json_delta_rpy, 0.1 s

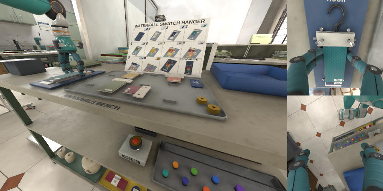R 286 -241 256, 0 -1 -100, 0 100 -1, 126, tips 0 -75 146, 12 74 147, -12 74 147. L 284 618 28, 1 0 -100, 34 -94 1, 60, tips 0 40 145, 12 -36 146, -12 -39 147. Base. Camera 161 61 137, 66 60 -45, 67 -74 0

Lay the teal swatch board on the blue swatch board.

{"left": {"position": {"x": 0.1, "y": 0.1, "z": 1.0}, "grip": 0.52, "thumb": {"thumb_x": 0.0, "thumb_y": 1.4, "thumb_z": 0.0}, "index": {"index_x": 0.0, "index_y": -1.6, "index_z": -0.4}, "middle": {"middle_x": 0.0, "middle_y": -1.3, "middle_z": 0.0}}}
